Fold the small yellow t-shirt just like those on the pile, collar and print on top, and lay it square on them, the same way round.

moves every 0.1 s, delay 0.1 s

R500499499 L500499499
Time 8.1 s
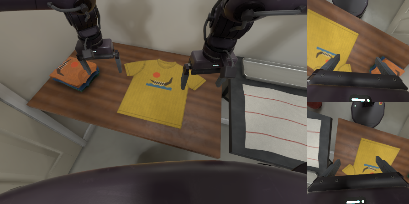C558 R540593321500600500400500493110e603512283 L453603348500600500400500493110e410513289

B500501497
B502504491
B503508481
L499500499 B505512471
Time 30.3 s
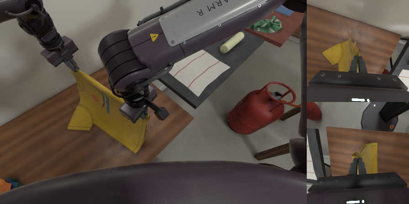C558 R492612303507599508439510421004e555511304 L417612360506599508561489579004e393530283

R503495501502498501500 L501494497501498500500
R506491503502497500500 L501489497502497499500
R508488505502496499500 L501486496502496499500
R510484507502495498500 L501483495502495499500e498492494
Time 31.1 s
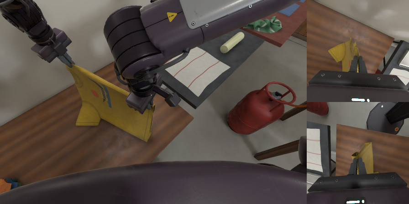C558 R498600310508599515450517415004e562501296 L417600357508599515550483585004e388524276

R515478516504493498500e513486486 L505478495504493498500e496492491
R516480517504492498500e514491489 L506479495504492498500e499489491
R516480518504492498500e515493490 L506480496504492499500
R517481519504493498500e514493490 L507481496503493499500
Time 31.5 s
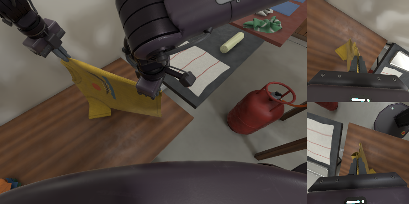C558 R505591318509597522461523411004e569496291 L419591356509597522539476589004e386521271

R517482519504493499500e514494490 L508482496503493498500
R516483520504493499500 L509482496504492498500
R516484520504492498500 L509483496505492499500e500494495
R517484521504492499500 L510484497504492499500e503489495
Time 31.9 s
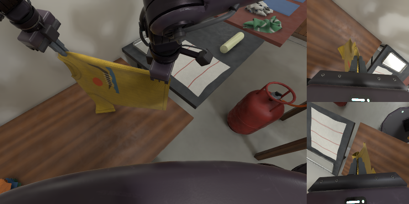C558 R512584327508596528471529409004e575494286 L422584355509596528528471591004e385519267

R518485521504493499500 L511485497504492499500
R518486522504493499500 L513486498504493500500
R517487522504493499500 L513486499504493500500
R517488522504493499500 L513487500504493499500
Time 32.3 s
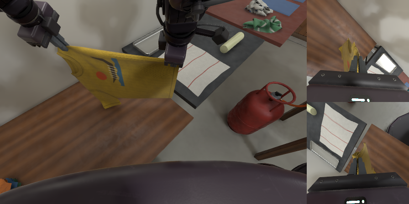C558 R519577337506594534483535408004e582494283 L426577354506594534518465592004e385516266

R517488523504493500500 L514488500504493499500
R516489523504493500500 L515489500503493500500e509488503
R517490522504493500500 L516489501503493500500e512484502
R518490522504494500500 L516489501504493500500e511487504
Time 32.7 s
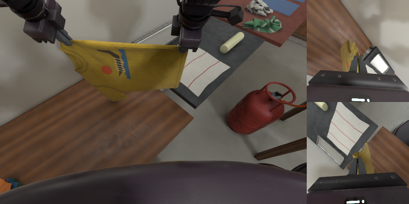C558 R526573347502592540493540409004e588496280 L432573354503592540507460591004e389511266

R517491523504494500500 L516490501504493500500e510492506
R515492522504494500500 L516492502503494500500e511493508
R514493520503494500500 L514493502503495500500
R511493517503495500500 L512493502503495500500
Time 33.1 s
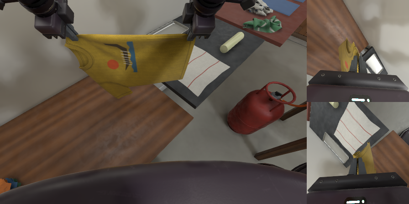C558 R533569357498590544501544410004e593498279 L439569356499590544499456590004e392508268

R509495512502497500500 L510495500502496500500
R506497508502498500500e504506505 L506497499501497500500
R503498504e503507506 L503498499
R502499501
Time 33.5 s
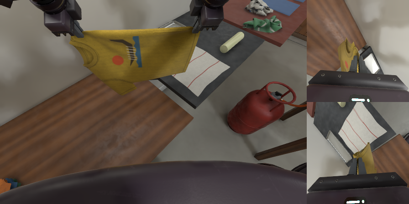C558 R537568362496588547506547412004e595500280 L443567356496589546494454588004e395507270

L500499499501500500500
hold
R500498498500499500500
hold
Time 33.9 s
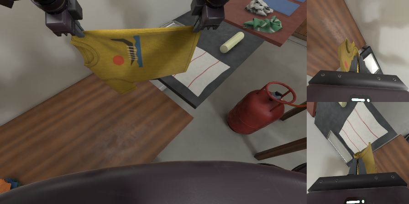C558 R537567363496588547506547412004e595501280 L443567356496588547494453588004e395507270

R500499499
hold
hold
R499499498
R498499498 L499500499
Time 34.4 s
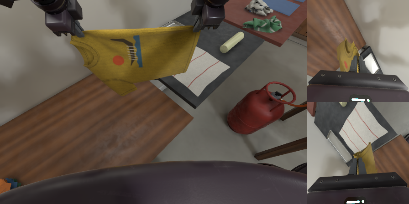C558 R537567363496588547506547412004e595501280 L443567356496588547494453588004e395507270

hold
hold
hold
hold
B500500501
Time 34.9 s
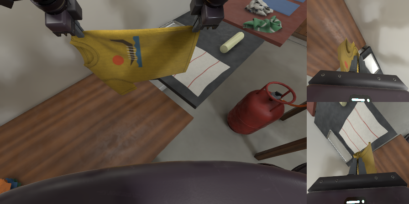C558 R536567363496588547506547412004e595500280 L443567356496588547494453588004e395507270

B500500507
B499500519
B499500533
B498500546
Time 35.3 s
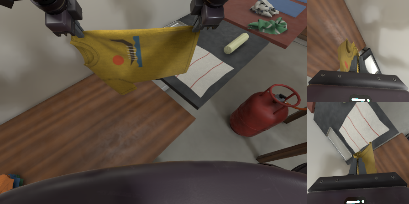C558 R536567363496588547506547412004e594500280 L442567356496588547494453588004e394507270

B498501557
B497501564
B497501570
B497501573
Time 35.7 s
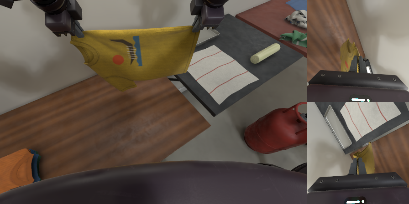C558 R536567363496588547506547412004e595500280 L443567356496588547494453588004e395507270

B498500573
B498500570
B497501566
B497501558
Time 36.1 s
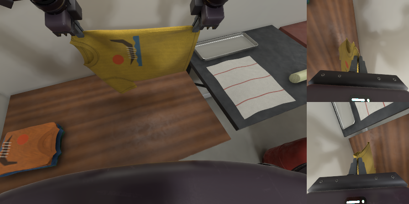C558 R536567363496588547506547412004e595500280 L443567356496588547494453588004e394507270

B498500549
B499500537
B499500523
B500500510
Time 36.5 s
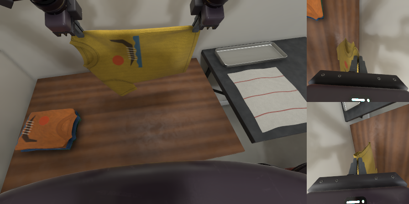C558 R537567363496588547506547412004e595500280 L443567356497588547494453588004e395507270

hold
hold
hold
hold
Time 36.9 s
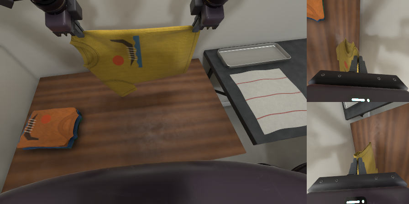C558 R536567363496588547506547412004e595500280 L443567356496588547494453588004e394507270

hold
hold
hold
hold
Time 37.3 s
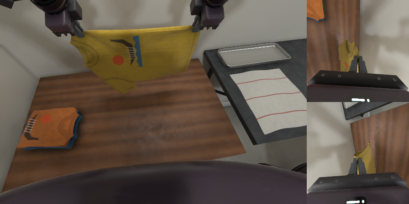C558 R536567363496588547506547412004e595500280 L443567356496588547494453588004e395507270

hold
hold
hold
hold
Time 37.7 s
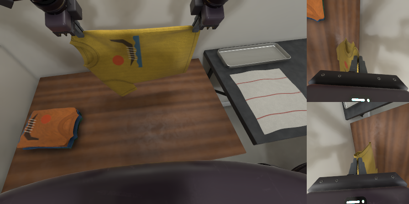C558 R536567363496588547506547412004e595500280 L443567356496588547494453588004e394507270

hold
hold
hold
hold
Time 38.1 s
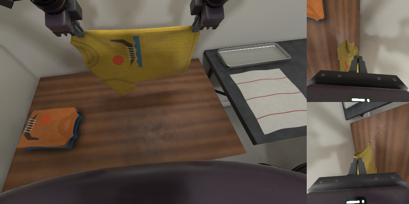C558 R536567363496588547506547412004e595500280 L443567356496588547494453588004e394507270

hold
R500499500 L500499500
R500500502500501499500 L500499502
R500500505 L500500505500500499500
R500500507 L500500508
R500500510 L500500511
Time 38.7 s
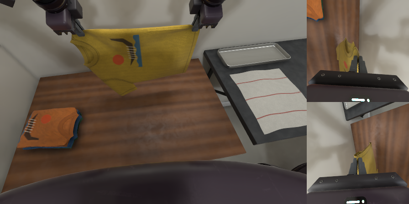C558 R536567365497588547506547412004e593500282 L443567359497588547494453588004e395507271

R501500513 L500500514
R501500517 L500500517
R500500519501501500500 L500500520501501500500
R500500521 L500501522
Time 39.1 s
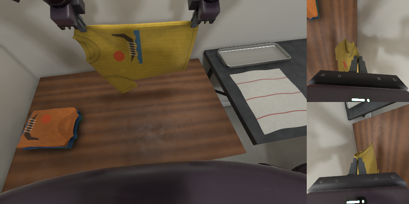C558 R536568373497588547505547412004e589501285 L443568367498588547495453588004e399507275

R500500522e488509517 L499500523
R500501523 L499500524
R500501523 L500500524
R500500521 L500501522
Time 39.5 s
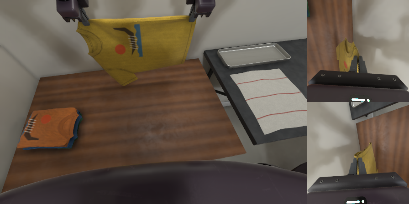C558 R536568383497588547505547412004e584504291 L442569378498588547495453588004e405508281

R500500519 L500500520e519501514
R500499517500501500500 L500499517500500500500
R500499514 L500498515
R500499511 L499500512
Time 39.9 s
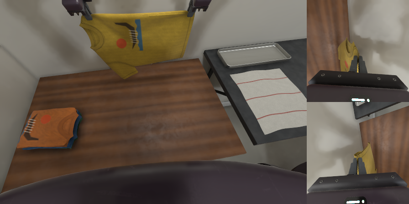C558 R537568391498588547504547412004e579505295 L443569386498588547495453588004e412508286

R500500508501500500500 L500500508
R500500504 L500499505
R500499501 L500499502
R501500499 L500500498
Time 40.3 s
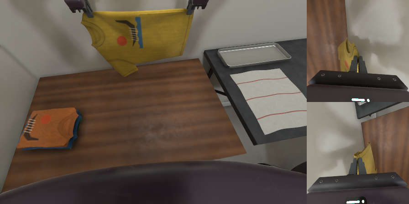C558 R536569394498588547504547412004e577506296 L443569390498588547495453588004e414509288

R501501496 L500501496
R500503493 L500503493
R500504490 L501505490
R501507487 L501507487
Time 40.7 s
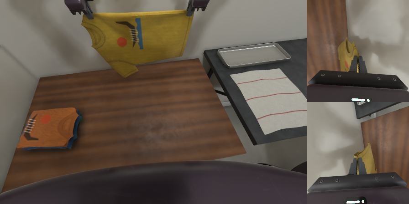C558 R537570392498588547504547412004e579506296 L443571387498588547495453588004e412510287

R501509484 L501509484
R501511481 L501511481
R502513479 L501513479
R502515478e511502496 L501514478
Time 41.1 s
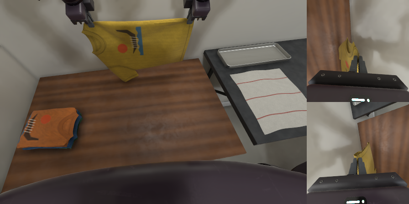C558 R537576385498588547504547412004e585508293 L443576380498588547495453588004e405511284

R502515478e510502496 L501515478
R501515478e510504497 L501516479
R501516479e510505498 L502516479
R502516479 L502516478
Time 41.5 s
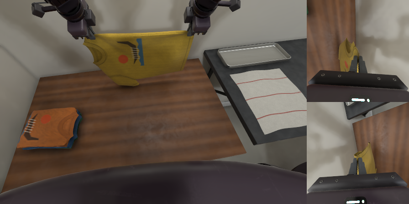C558 R537583376498588547504547412004e591509291 L444583371498588547495453588004e399513280

R502516479499500500500 L501516479
R502516478 L501517479
R501517479 L501517479499500500500e493504496
R501517479 L501517479e494503496
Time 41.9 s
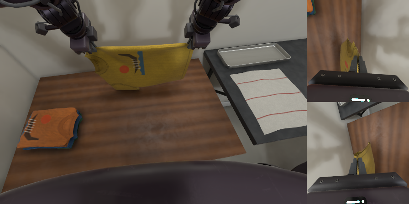C558 R538591367498588547504547412004e596511289 L444591363498588547495453588004e395515278

R502517479499500500500 L502517479499500500500
R502518479498500500500 L502517480
R502518480e508515503 L501518480499500500500
R501518480 L501518480
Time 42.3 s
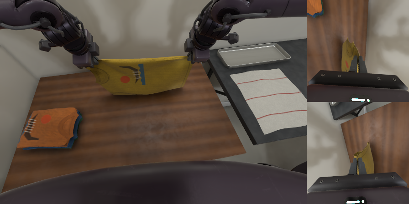C558 R538598359498589545504545411004e600515289 L444599354498589546496454589004e391518276

R502518480499500500500 L501518480499500500500
R501517480 L501517480
R501518480499500500500 L501517480499500500500
R501518480e505512503 L501518480
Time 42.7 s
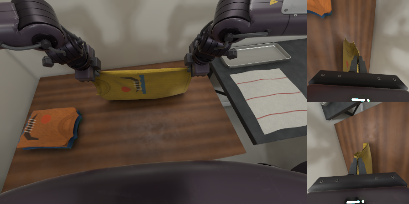C558 R539607351498590544504544410004e603519289 L445607346498590544496456589004e388521275

R502518480e506516503 L501518480
R502517480e505514502 L502518480
R502517480 L502517480
R501517480 L501517480
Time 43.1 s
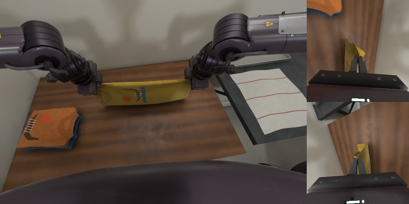C558 R539615342498590544504544410004e606525289 L445615338498590544496456590004e386524274

R501517480 L501518480
R501517480 L501518480e495515501
R501517480e502512503 L501517480
R501518480e504518503 L501517480
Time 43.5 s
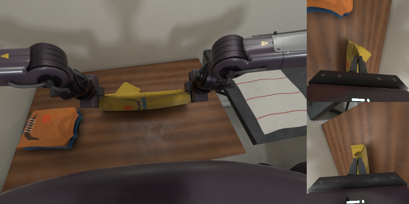C558 R540623334498590544504544410004e607529290 L446623329498590544496456590004e384530274

R502517480 L501517480e496514500
R502517480 L502517480e494520499
R501518480e503515502 L501517480
R501517480e503519502 L501517480
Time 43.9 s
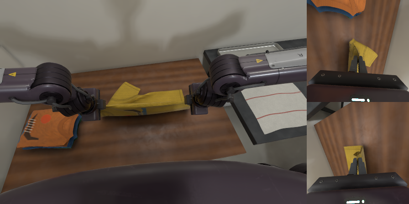C558 R540631326498590544504544410004e609535291 L446631321498590544496456590004e382536274

R501517480e502518502 L501518480e496515498
R502517480e502519501 L502517480e494521497
R501517480e504521499 L501517480e496519497
R501517480501500500500e503520499 L501517480501500500500e496519495
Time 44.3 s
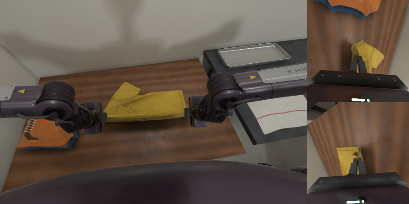C558 R540639317498590544504544410004e610544291 L446639312498590544496456590004e380544273

R501516480502500500500e503520499 L502516480502500500500e494522493
R501516480503500500500e504522496 L502517480503500500500
R501517480503499500500 L501517481503500500500e493518488
R501516481503499500500 L502516481503500500500e491520483
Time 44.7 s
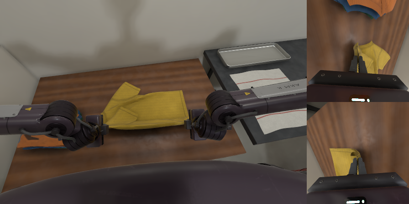C558 R541646309498588547504547412004e612553289 L447646304498588547496453588004e378553269

R501515482503500500500e508513490 L502515481503500499500e490517477
R501513483503500501500e510510486 L501513483503500499500e490510475
R501511485503500501500e505500494 L501511486503500500500e493505480
R500509488 L502509488503500500500e497501492
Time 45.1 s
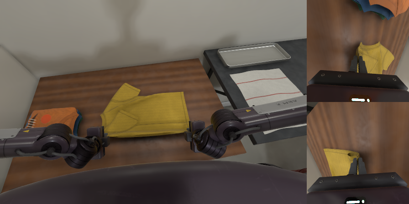C558 R541652302497586551504551414004e614556286 L447652297498586551496449586004e374558260

R500506491502500500500e490490513 L501506492e500499501
R499504494e500500501 L500504496502500500500e500500504
R500502497e511507486 L499502497e500501503
R502501498e511506486 L500500497
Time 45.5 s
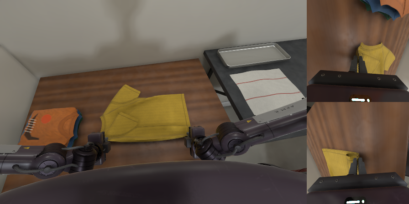C558 R541655299498585552504552415004e614556286 L447655294497585553496447585004e374558260

Re504502494
hold
hold
hold
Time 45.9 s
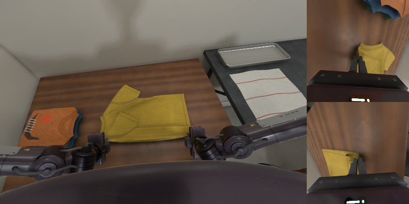C558 R541655299497585553504553415004e615556285 L447655295498585553496447585004e374558261

hold
hold
R501500499501500500516 L500500499500500500516
L500500499
R500499499500500500500
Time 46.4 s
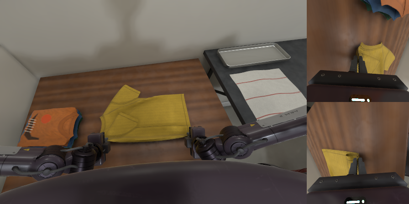C558 R541655300498585553504553415004e614556286 L447655295498585553496447585004e374558261

hold
R501500498
hold
L500499498
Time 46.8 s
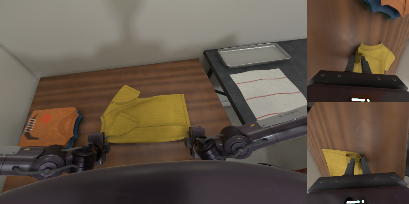C558 R541655299498585553504553415020e615556285 L447655295498585553496447585020e374558261

R500499498
R498498496499500501500 L501498496498500500500e496507487
R499497495497500501500 L501497495497500500503e495511481
R498496493496499500504e517523469 L501496494496500499504
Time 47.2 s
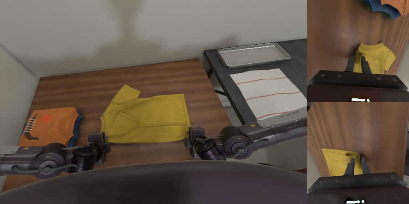C558 R541654298497586551504551414020e618559281 L448654294497586551496449586020e373560256

R498496493495499500500e511527475 L503495494495500499500
R503495497495500499507e504524483 L499495495495500500503e502512500
R505493500494501499500e497521495 L497494497494500500500e504512506
R504491499493501499504e491516508 L497493497492500500505e507509516
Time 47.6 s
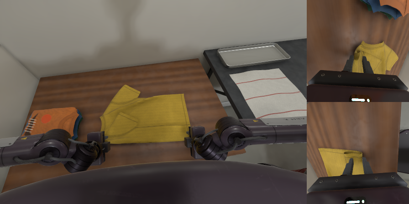C558 R541652297497590543504544410027e620569273 L448652292499590544495456590027e373564256

R502489500492500499500e487509516 L498490498491500500500
R501487501490500499504e487498520 L499487500489500500504
R500484505488500498500e489489524 L500484504488500500500
R500482510487500498500e490482522 L501482509487500500500e510485526
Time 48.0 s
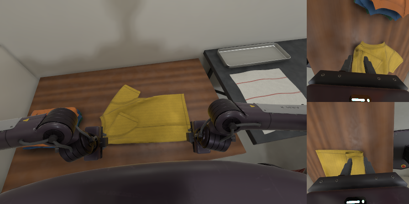C558 R541646297498596529504529405035e615569281 L448646293499596529495471596036e376564264

R499482515488500498500e492477519 L502482515487500500500e510479528
R499483519489500499500e492474517 L504483520489500500500e512475526
R498487521490500500500e493477514 L505488522491500500500e514474524
R498493522493500500500e491483512 L505494525493500499500e513478521
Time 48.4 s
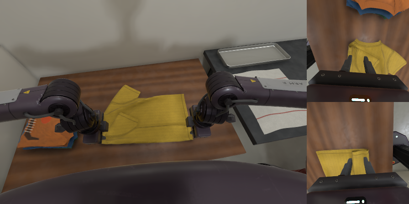C558 R541639306499599512504512401035e612558287 L449640301499599512495488599036e382553275

R498498522495499500500e490485512 L505497527495500499500e514480521
R498499522496500500500e491487511 L505499528496500500500e518480522
R498499521498500500500e491489510 L505500528497500500500e518481520
R499500520498500500500e490489510 L505500529e517488517
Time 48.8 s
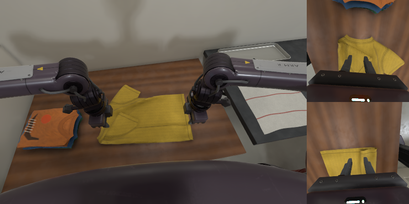C558 R540639315499600506505506400035e609553292 L452639314499600505495495600036e389544283

R499501519498500500500e490488510 L505500529499500500500e515496515
R498500519e488487510 L505500528498500500500e517500516
R498500518499500500500e488488510 L505500528e517500515
R498501518e489488509 L505501528499500499500
